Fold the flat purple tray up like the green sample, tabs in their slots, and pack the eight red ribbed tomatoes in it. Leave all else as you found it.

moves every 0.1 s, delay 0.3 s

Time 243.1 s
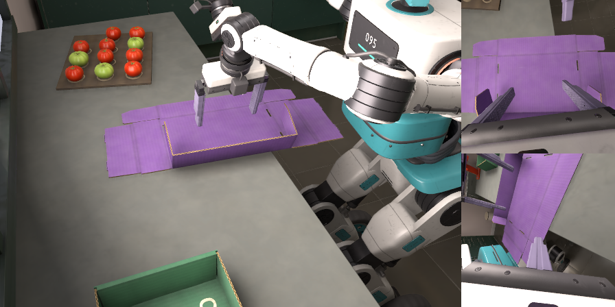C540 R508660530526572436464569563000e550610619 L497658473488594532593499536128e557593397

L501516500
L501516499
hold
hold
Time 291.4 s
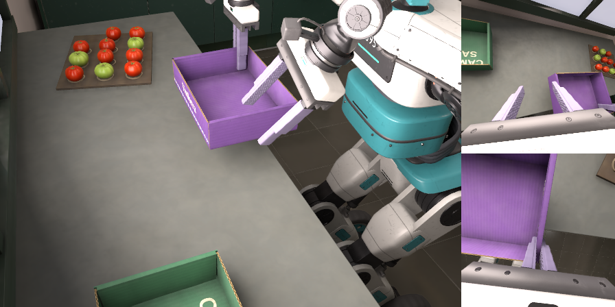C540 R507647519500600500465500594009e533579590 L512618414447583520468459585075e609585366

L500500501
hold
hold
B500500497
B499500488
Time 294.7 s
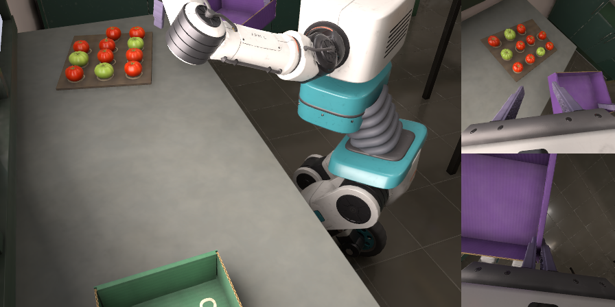C540 R532647614501600500548500588009e603579640 L457618541481583552543459581075e486585434

B499500522
L500501500 B501500530
B502500539
R499499499 L500500499 B502500548
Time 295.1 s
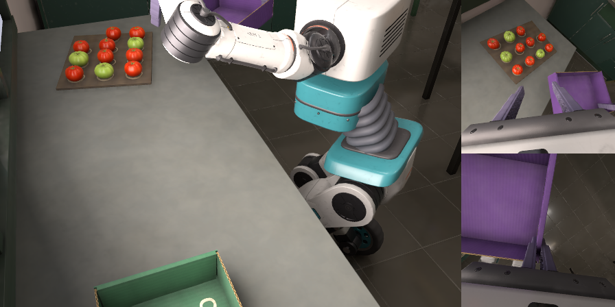C540 R529647613500600500546500589009e598579642 L455618539479583552541459581075e485585434

B502500556
R500500499 L500500499 B502500562
R500500499 B502500568
B502500573
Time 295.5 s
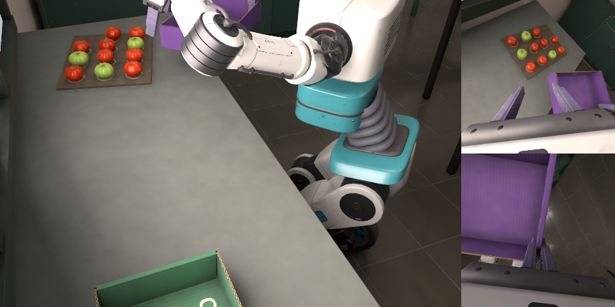C540 R517647606501600500535500594009e585579642 L453618523473583549532459586075e493585424

B502500576
R500500500499499501500 B502501579
B503501580
R500499499500500501500 L500500499 B503500580
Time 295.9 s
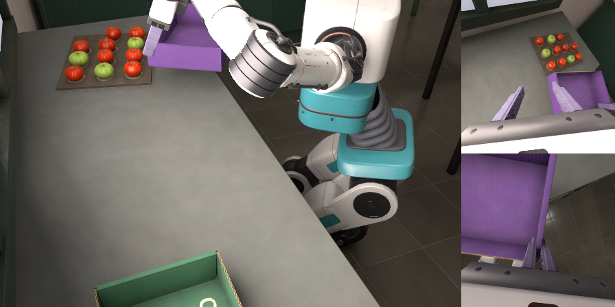C540 R499647589501600500514500599009e559579640 L454618495463583543513459590075e513585408

B502500579
R500500500 B502500577
B502500574
B502500570
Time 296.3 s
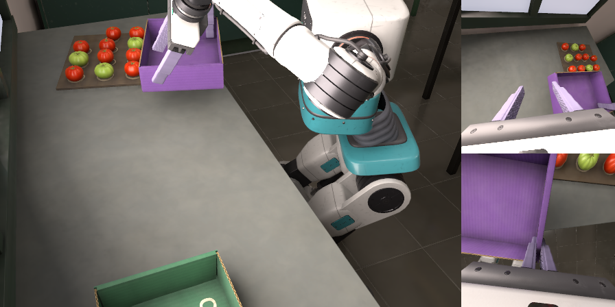C540 R483647566500600500489500599009e529579630 L462618464454583532491459591075e541585393

B501500564
R500499500 B501500557
L500500501 B501500550
L499500501 B502500542
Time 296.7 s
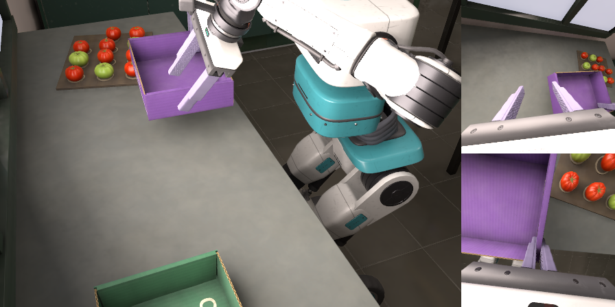C540 R474647543500600500468500595009e505579615 L477618438448583522471459586075e569585387

R500500501 B501500533
B501500524
L500500501 B500500515
R500499501 L499500501
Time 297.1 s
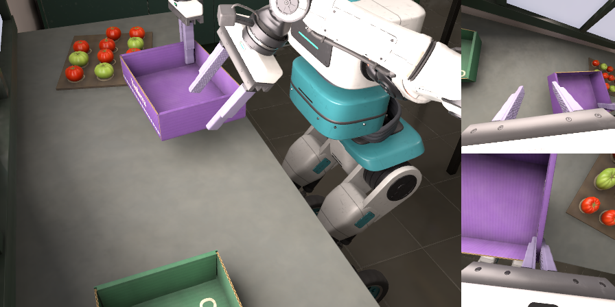C540 R471647527500600500454500589009e490579601 L489618424445583514459459581075e589585386

hold
R500500500
hold
hold
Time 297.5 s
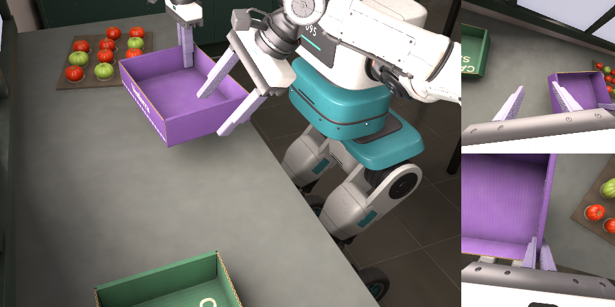C540 R471647523500600500451500587009e486579597 L492618420445583512456459580075e596585387

hold
R494501507499504500500
R487504513499509500500
R481509519500514499500
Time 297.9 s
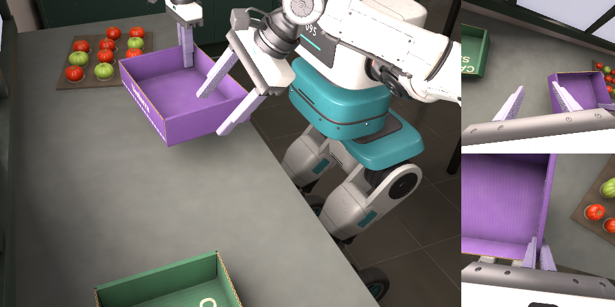C540 R471647523500600500451500587009e486579597 L492618421445583512456459580075e595585387

R480515520500516500500
R485526515500511500500
R492536508
R497537503
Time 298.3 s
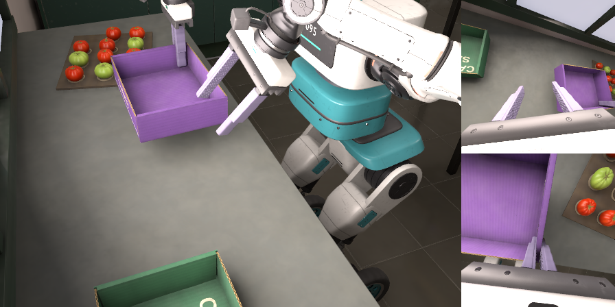C540 R465650529500600500465500594009e486582601 L492618421445583512456459580075e595585387

R500531501e497508501
R500521499
R500513499499500501519
R500507500
